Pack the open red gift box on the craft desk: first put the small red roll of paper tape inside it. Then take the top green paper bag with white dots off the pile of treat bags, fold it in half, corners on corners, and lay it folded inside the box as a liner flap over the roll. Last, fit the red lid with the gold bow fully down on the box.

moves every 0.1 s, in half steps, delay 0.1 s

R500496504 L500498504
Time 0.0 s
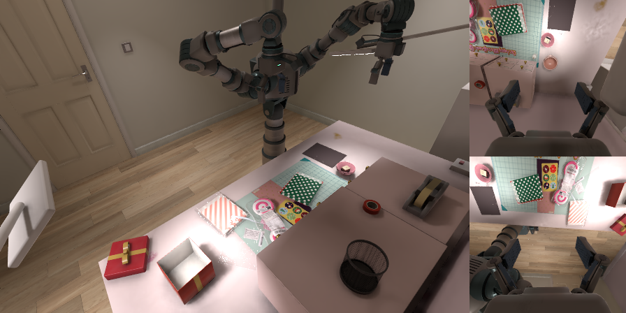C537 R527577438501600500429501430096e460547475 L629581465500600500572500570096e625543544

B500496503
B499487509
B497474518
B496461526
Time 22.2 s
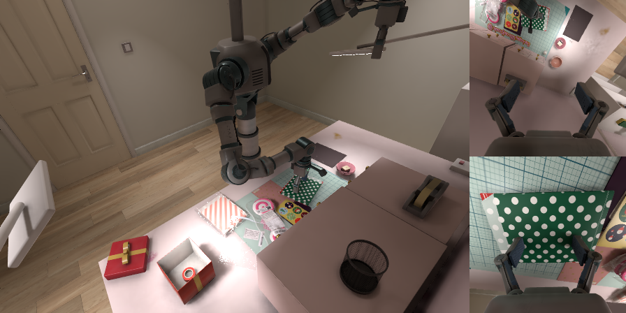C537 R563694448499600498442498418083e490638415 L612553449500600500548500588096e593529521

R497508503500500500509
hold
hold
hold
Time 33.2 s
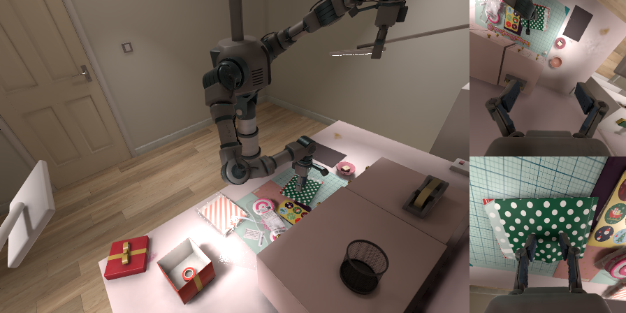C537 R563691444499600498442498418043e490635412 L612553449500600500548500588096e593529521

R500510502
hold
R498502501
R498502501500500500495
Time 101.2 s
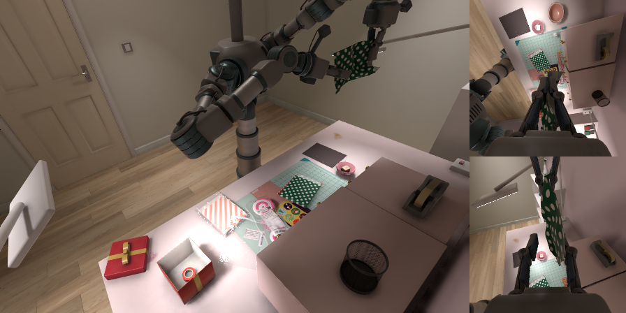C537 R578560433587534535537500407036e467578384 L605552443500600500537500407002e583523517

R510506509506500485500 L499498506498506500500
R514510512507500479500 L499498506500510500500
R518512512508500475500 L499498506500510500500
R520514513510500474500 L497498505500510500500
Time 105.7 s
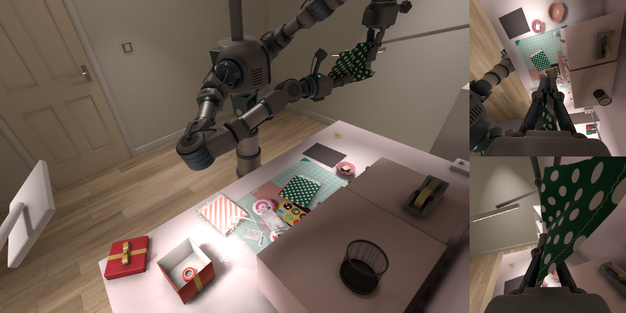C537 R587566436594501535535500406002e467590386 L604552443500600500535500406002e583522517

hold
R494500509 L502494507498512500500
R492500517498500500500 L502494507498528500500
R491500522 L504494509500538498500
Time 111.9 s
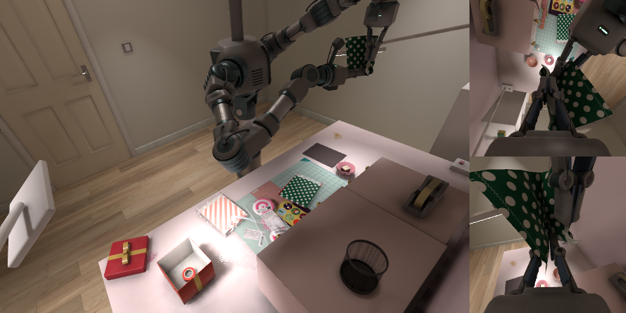C537 R601565448592510538539498408004e492595387 L605552443500600500424500564002e587527516

hold
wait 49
L499498506500500500523
hold
hold
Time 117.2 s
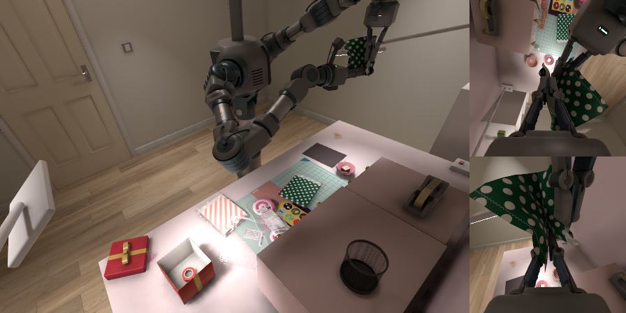C537 R601566448592510538539498408003e492595387 L605552443500600500423500564002e587527516

hold
L497498505
hold
hold
hold
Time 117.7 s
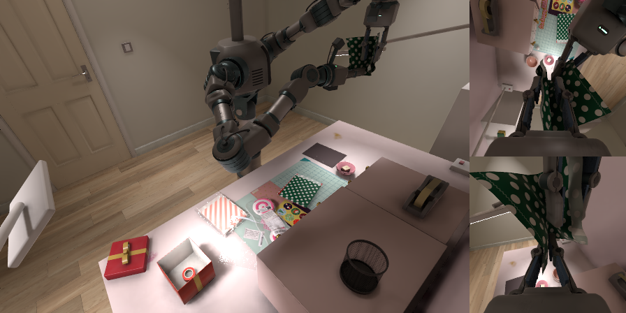C537 R601566448592510538539498408002e492595387 L605552443500600500424500564025e587527516

R499504504
R497514505
R497528505
R495544503
R496556501
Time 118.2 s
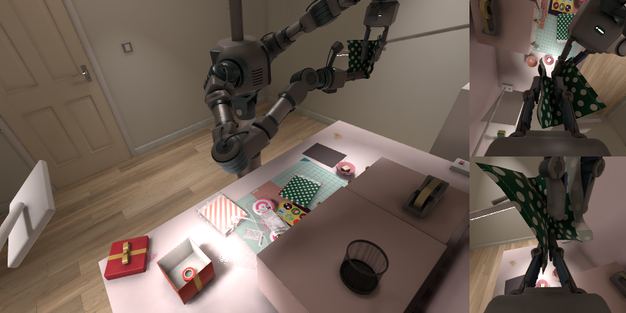C537 R600569448592510538539498408002e491597387 L605552443500600500424500564025e587527516

R495558503
R495550503
R497536503
R499520506
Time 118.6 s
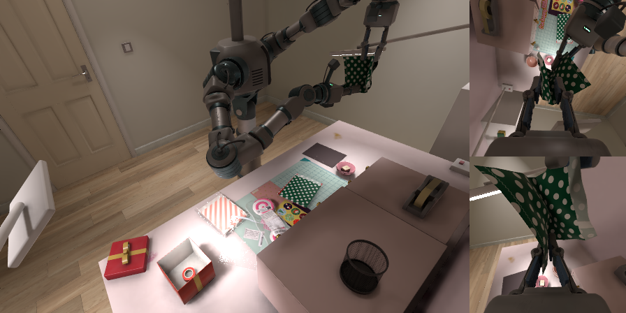C537 R600581448592510538539498408002e485603389 L605552443500600500424500564025e587527516

R499506506
hold
hold
R494500501 L499498506500502500540
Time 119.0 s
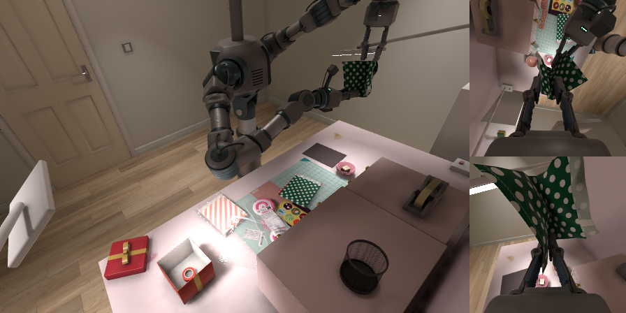C537 R600584448592510538539498408002e484604389 L605552443500600500424500564025e587527516

R487506495 L499498506500504500540
R481506485 L497498505500508500540
R477502474 L497498505500512500540
R476492470 L497498505500514500540
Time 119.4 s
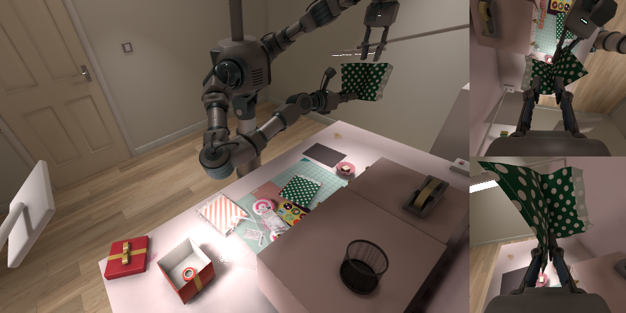C537 R597586445592510538539498408002e480602388 L605552443500600500426500568025e587527516

R480482471 L497498505500516500540
R490468481 L499498506498514500540
R498458493 L499498506498512500537
R500464502 L501498506500510500500
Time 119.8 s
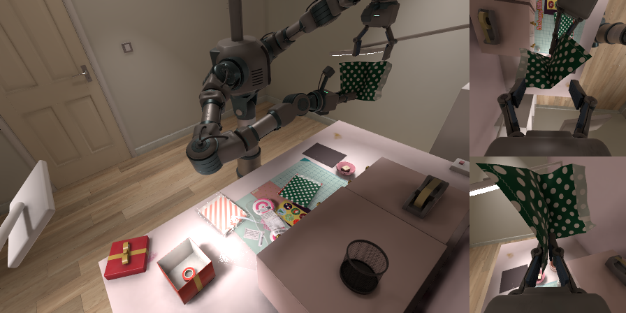C537 R594581439592510538539498408002e473594386 L605552443500600500434500575084e587528516

R499474504 L499498506500506500500
R499486504
hold
hold
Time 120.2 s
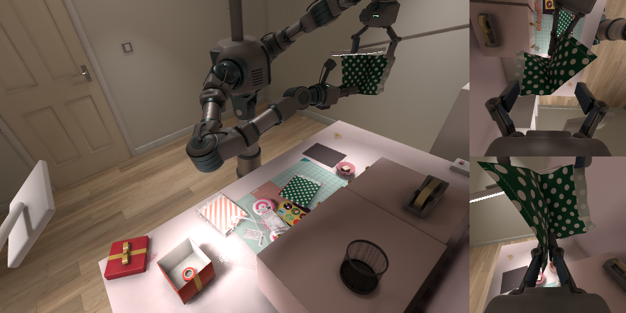C537 R594577438592510538539498408002e474592385 L605552443500600500437500578096e588528516

R499496506
R499496506
R499504506
R499512504
R491516502 L499498506
R484518500
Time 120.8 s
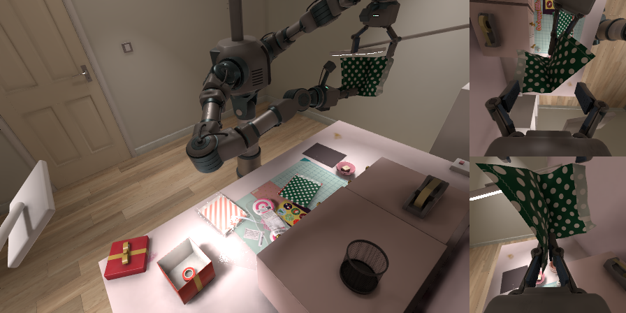C537 R594579438592510538539498408002e474592386 L605552443500600500437500578096e588528516

R478512499
R480502499
R487498501
hold
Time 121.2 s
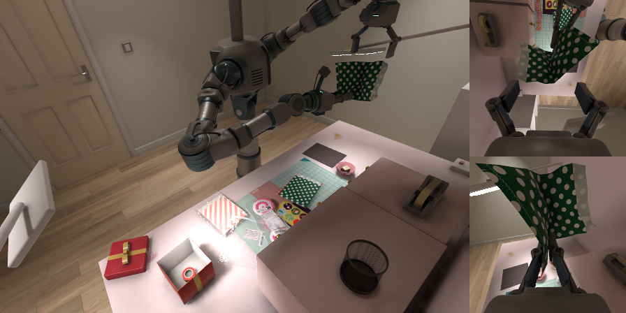C537 R590582437592510538539498408002e468591386 L605552443500600500437500578096e588528516

hold
hold
hold
R503482503503500497500 L497498505500490500500
R510466500506500491500 L497498505500478500500
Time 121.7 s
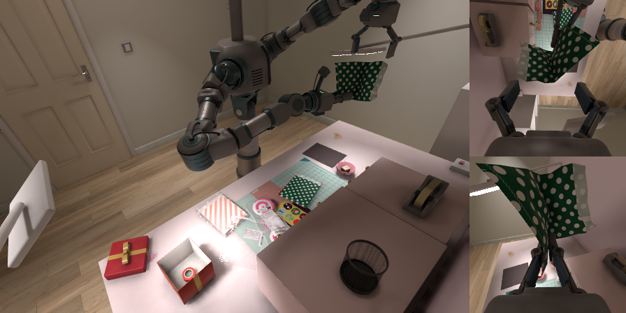C537 R590581437592510538539498408002e468590386 L605552443500600500436500577096e588528516

R513460497507500489500 L499498506500472500500
R513460497505500489500 L499498506500472500500e487496493
R513460499505500489500 L499498506500472500500
R514462501506500491500 L497496505500474500494
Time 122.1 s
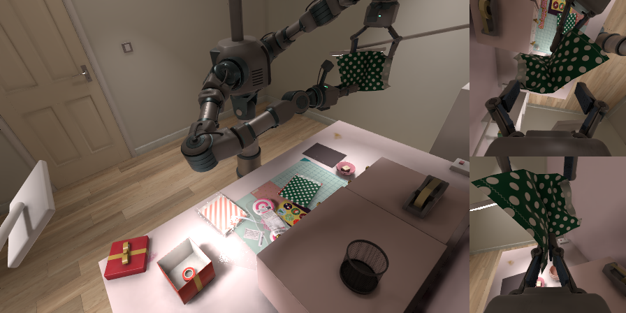C537 R593573436592501539539499408002e470591386 L605552443500600500422500563096e587527516

R514472510503500495500 L497498505500484500500
R514484520 L499498506500496500482
R511490523500502498500 L499498506498504500500
R507494522 L499498506498508500484
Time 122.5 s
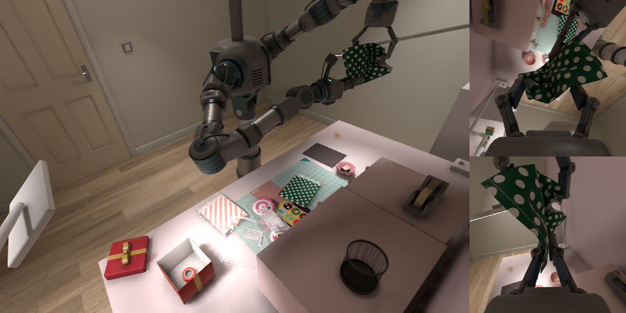C537 R596569438592497539539500408002e475594386 L605552443500600500417500555079e586526516

R506494520 L497498505500508500500
R506494518 L497498505500510500485
R505494514 L497498505500512500500
R502492509 L499498506500516500490
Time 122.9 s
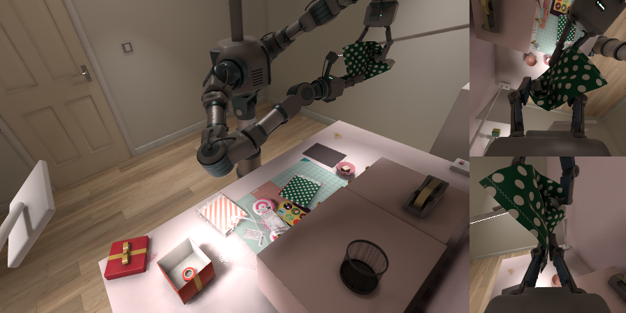C537 R597568441592497538538500408002e480598387 L605552443500600500421500561056e587526516

R500490508 L499498506500518500490
R500490508 L497500505500518500490
R502490507 L497500505500516500490
R502490507 L497498505500516500493
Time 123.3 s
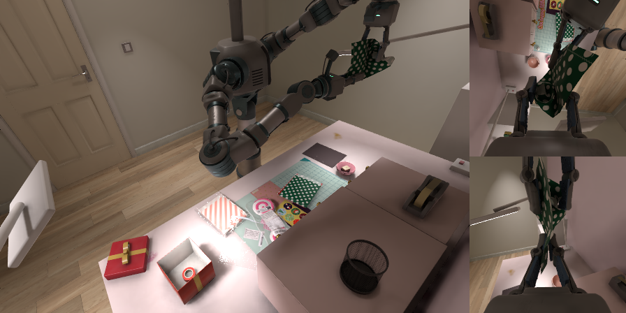C537 R598567442592497538538500408003e482599387 L605552443500600500429500571038e587527516

hold
hold
hold
R496500501 L499500506500496500520
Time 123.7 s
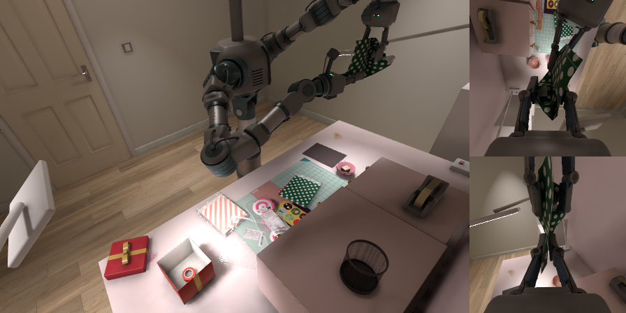C537 R598567442592497538538500408003e483599387 L605552443500600500433500574035e587527516

R494506501 L499500504500492500540
R492510500 L499498504498490500500
R490510500 L497498505498490500540
R486516499 L498498508500490500533
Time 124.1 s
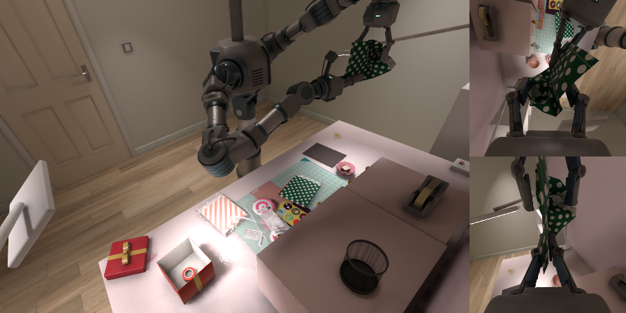C537 R597568441592496538538500408002e481599387 L605552443500600500429500571073e587527516

R480522497 L499498506500488500500
R478530497 L497498505500488500500
R477536494 L497498505500492500500
R477538494 L499498506500494500500
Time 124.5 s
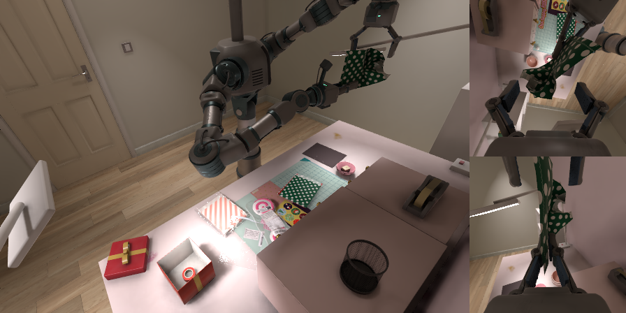C537 R593574439592496538538500408002e474599387 L605552443500600500424500565096e587527516

R478536497 L499498506500494500500
R487520501
hold
hold
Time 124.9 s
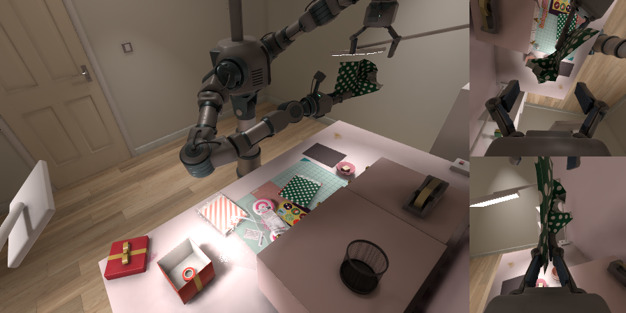C537 R590581438592496538538500408002e467599388 L605552443500600500422500562096e587527516

hold
R499498506 L499496504498488500500
L499496504498474500500
L499498506500454500500
L497498505500436500500
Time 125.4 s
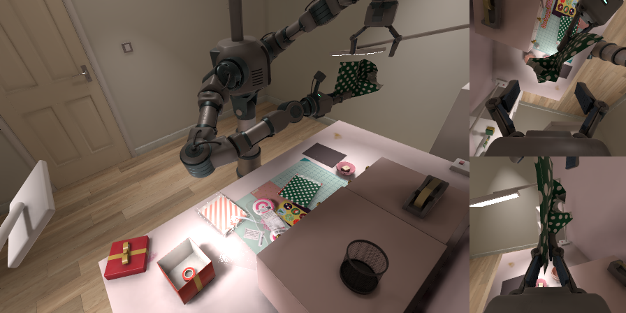C537 R590581438592496538538500408002e467599388 L605552443500600500414500551096e587526516

L497498505500422500500
L499498506500416500500
L499498506500418500500
L497498505500426500500
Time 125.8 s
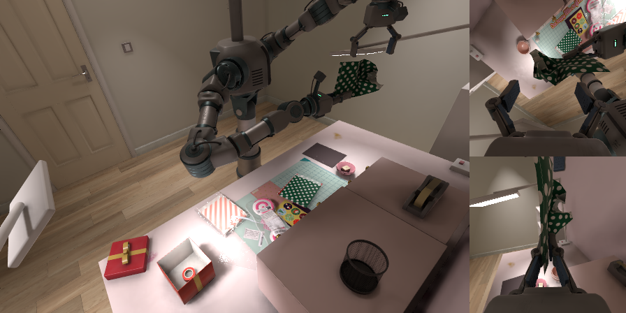C537 R590581438592496538538500408002e467599388 L605552443500600500400500495096e586526516

L497498505500446500500
L499498506500466500500
L499498506500482500500
hold
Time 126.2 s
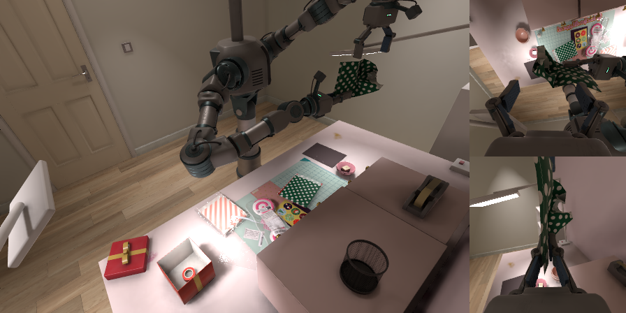C537 R590581438592496538538500408002e467599388 L605552443500600500408500460096e585525516

hold
L499498506498490500500
L499498506498476500500
L499498506500454500500
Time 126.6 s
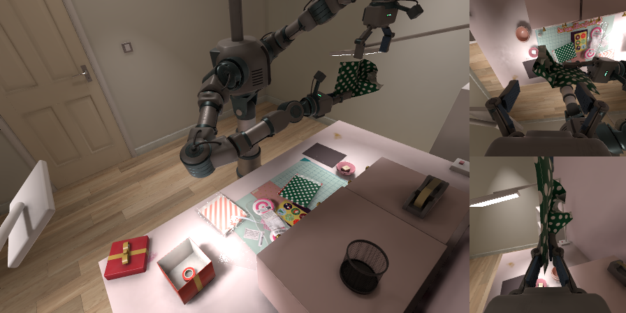C537 R590581438592496538538500408002e467599388 L605552443500600500411500454096e586525517

L497498505500436500500
L497498505500422500500
L499498506500416500500
L499498506500418500500
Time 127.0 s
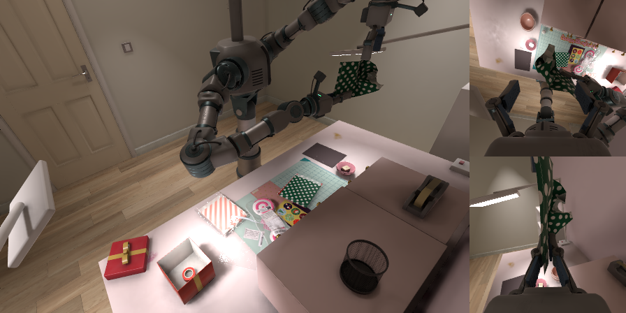C537 R590581438592496538538500408002e467599388 L605552443500600500444500417096e585524517

L499498506500428500500
L499498506500446500500
L497498505500466500500
L497498505500484500500
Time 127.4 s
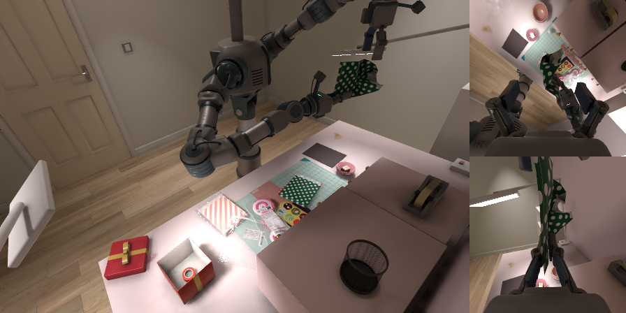C537 R590581438592496538538500408002e467599388 L605552443500600500488500401096e585524517

hold
hold
R496498507 L499498506500524500500
R493496511 L499498506498550500500
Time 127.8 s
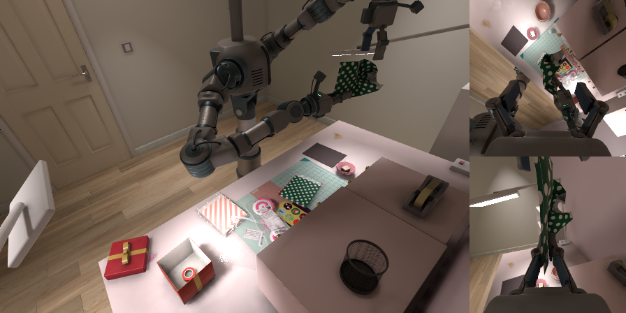C537 R590581438592496538538500408002e467599388 L605552443500600500490500400096e584524517

R491496512 L499498506498560500500
R490498514 L499498506500560500500
R490498514 L497498505500560500500e493504488
R493494513 L497498503500556500480
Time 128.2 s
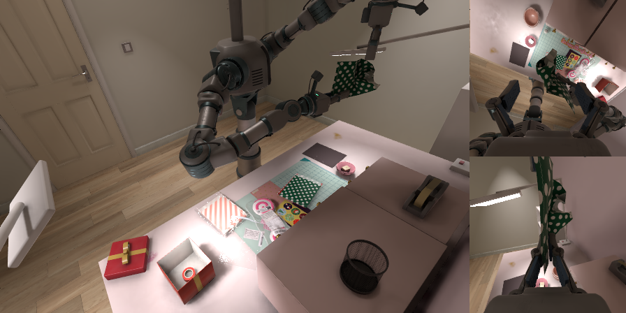C537 R588581440592496538538500408002e466600389 L605552443500600500449500414096e585524517

R496482509 L499496506500536500500
R497468505 L499498506500514500460
R499464504 L499498506500502500468
R499466504
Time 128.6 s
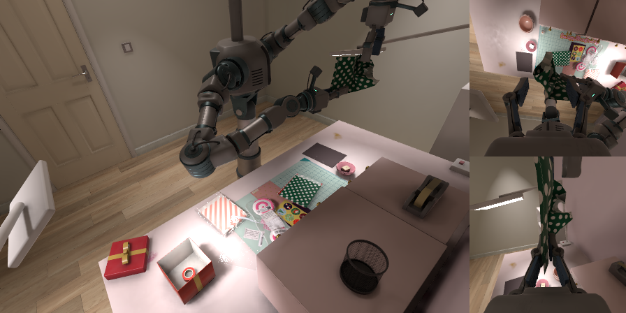C537 R587577441592497538538500408002e467600389 L605552443500600500431500428059e585524517

R499476504
hold
hold
hold
L499498506498500500479
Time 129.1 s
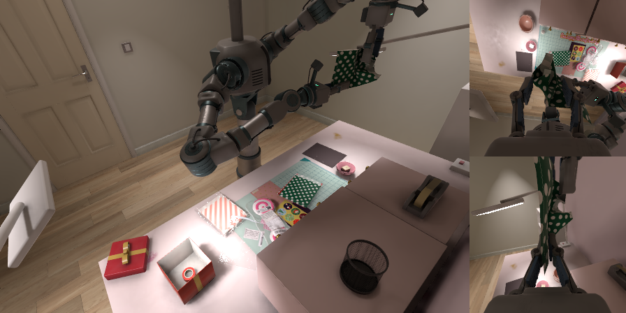C537 R587573441592497538538500408002e468597388 L605552443500600500431500427055e585524516

hold
hold
hold
hold
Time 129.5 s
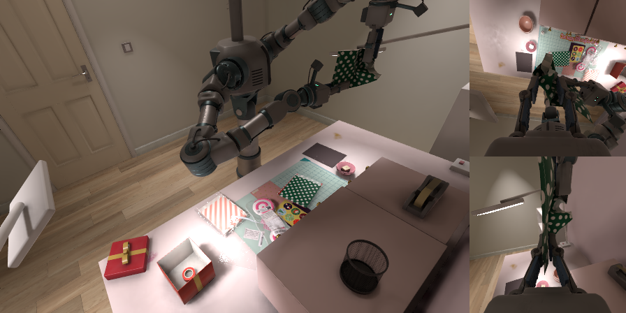C537 R587573441592496538538500408002e468598388 L605552443500600500431500427034e585524517

hold
L499498506500500500478
hold
hold
hold
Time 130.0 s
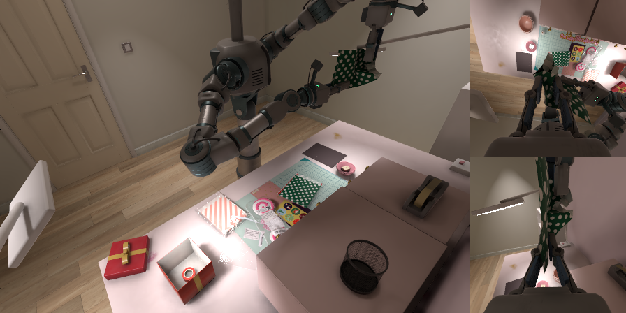C537 R587573441592496538538500408002e468598388 L605552443500600500431500427013e585524517

hold
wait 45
L497498505500500500494
L497498505500500500494
L499498506500500500494
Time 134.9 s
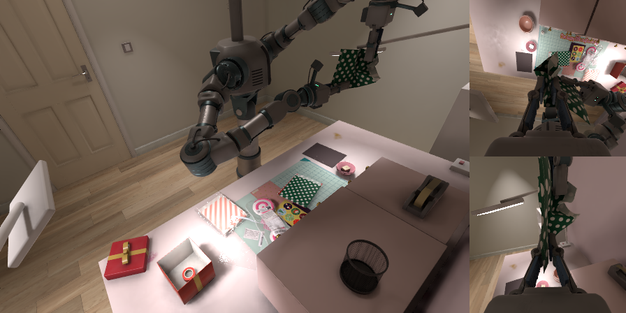C537 R587573441592496538538500408002e468598388 L605552443500600500431500427012e585524517

L499498506
hold
hold
hold
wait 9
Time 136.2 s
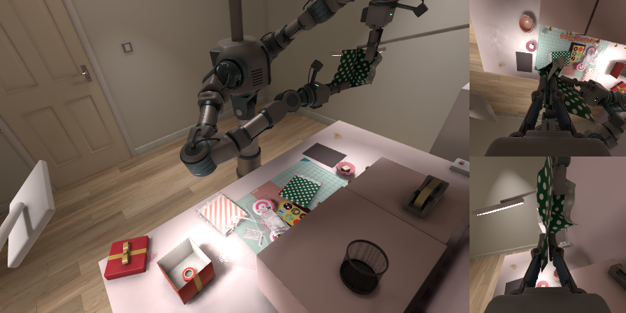C537 R587573441592496538538500408002e468598388 L605552443500600500431500427002e585524517

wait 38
R499496504500500500528
hold
L499498506500500500495
hold
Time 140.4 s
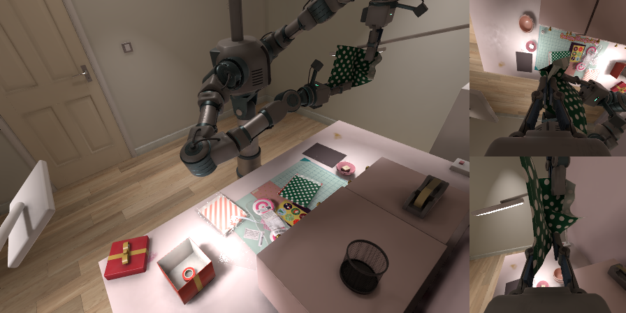C537 R587573441592496538538500408027e468597388 L605552443500600500431500427002e585524517

hold
hold
R497502505500500500506
R497512505
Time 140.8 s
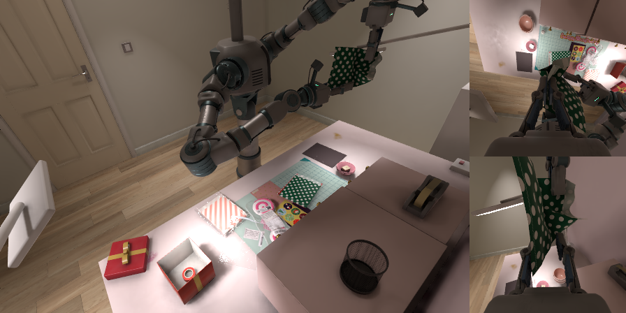C537 R587573441592496538538500408030e468597388 L605552443500600500431500427002e585524517

R493524502500498500520
R492536500
R488544499
R487546501
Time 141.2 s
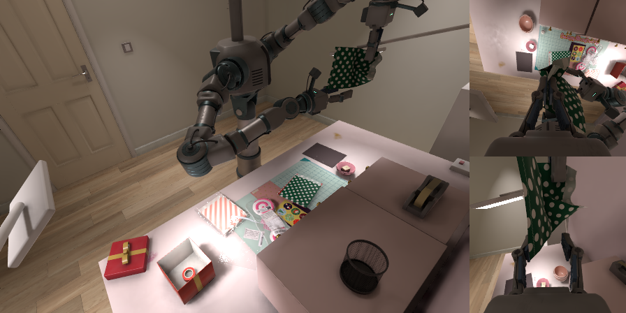C537 R586580440592496539539500408050e465598388 L605552443500600500431500427002e585524517

R489534502
R495514503
hold
hold
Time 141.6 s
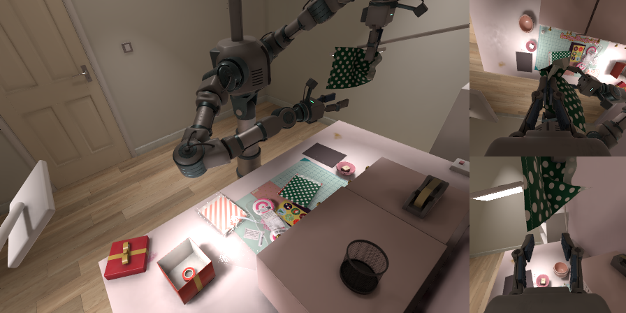C537 R585586440592496539539500408050e461600390 L605552443500600500431500427002e585524517

hold
R493500504 L497498505500518500500
R488500505500500500509 L497498505500542500500
R486498505501500494500 L497498503498570500500
R484494506503500488500 L499498504498594500500
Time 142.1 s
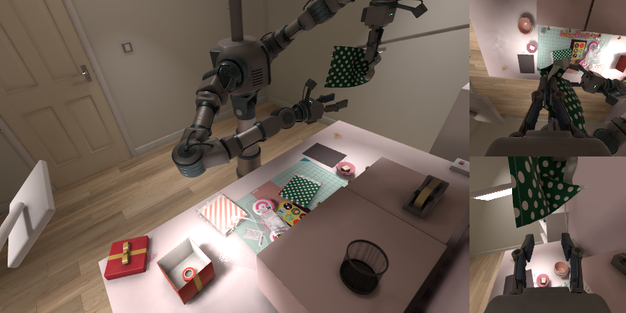C537 R583587440592496539539500408051e460600390 L605552443500600500421500438002e585525517

R484494506506500485500 L499498506500604500500
R484494506506500485500 L499498506500606500500
R482494506506500485500 L497498505500606500500
R484490506506500485506 L499498506500606500500
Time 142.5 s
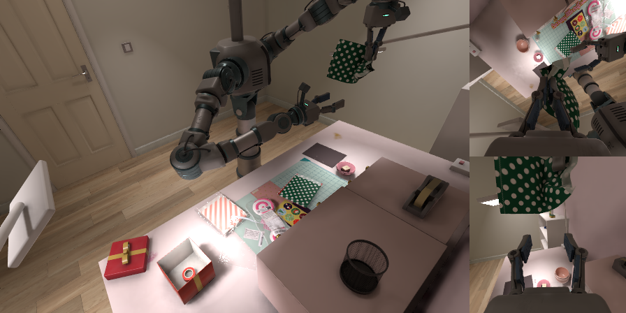C537 R580586440591486539539500408059e456606394 L605552443500600500400500507002e586526516

R488480507508500485500 L499498506498606500500
R493466511508500483509 L499498506498604500500
R501458513505502487500 L499498506500590500500
R506456510502502490500 L499498506500568500500
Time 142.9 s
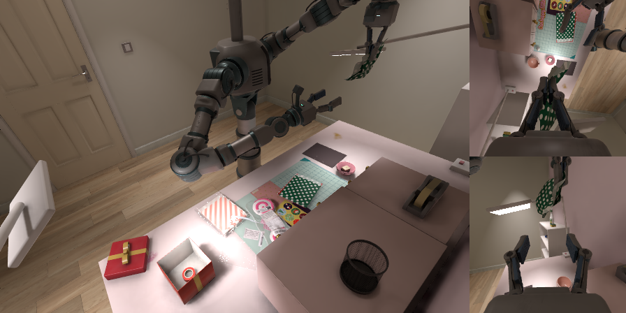C537 R578583441589474538539500408070e455613398 L605552443500600500434500575002e588527517

R502470507501500494500 L497498503500538500500
R499488504
hold
R499496504
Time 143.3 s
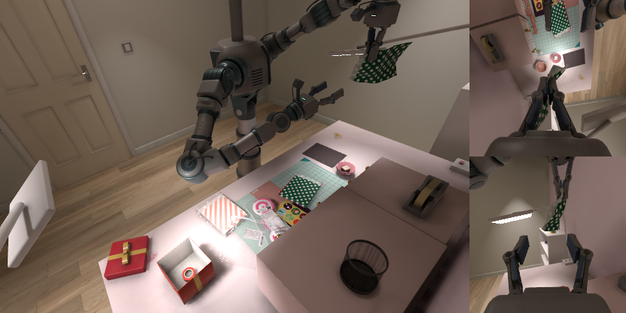C537 R579577442588469537538500408070e458617399 L605552443500600500462500592002e587528516

hold
hold
hold
hold
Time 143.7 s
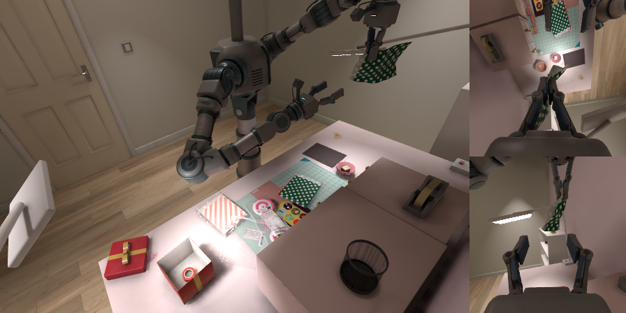C537 R579577442588469537538500408070e458617399 L605552443500600500461500592002e587528516

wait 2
R500508502496500507500 L499498506500486500500
R502520499494500515500 L499498506500470500500
R506532491491500520500 L499498506500450500500
R512540486491500522500 L497498505500432500500
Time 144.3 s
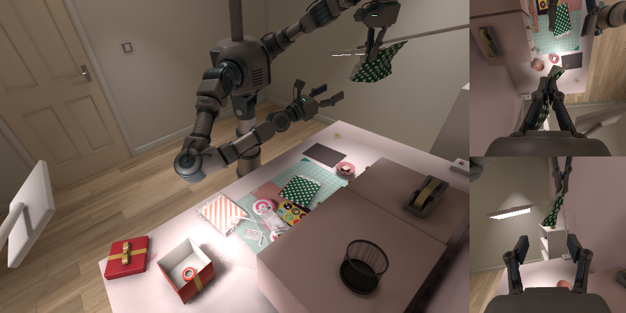C537 R579580441590477537538500408070e457613397 L605552443500600500448500585002e587528516

R512536482491500522500 L499498506500416500500
R513526480491500519500 L499498506500404500500
R507512487495500511500 L499498506500398500500e489492495
R503502497499500506500 L499498506500396500500
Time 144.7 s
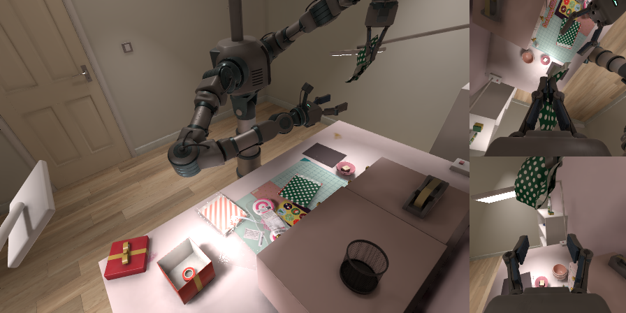C537 R582587436592492538538500408070e457600391 L605552443500600500407500536002e587527516

R500496502 L497496505500396500500
R500496500498500501500 L497498505500396500500
R500496500498500501500 L499498506500396500500
R500498500 L499498506500396500500
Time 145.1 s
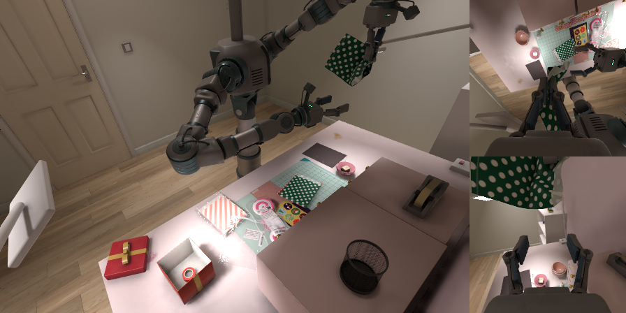C537 R583587436592494538538500408070e457597390 L605552443500600500408500461002e586525516

R500498502500500502500 L499498506500396500500
R500498502 L497498505500396498500
R500498502500500502500 L497496505500396498500
R500496500500500502500 L499498506500398500500
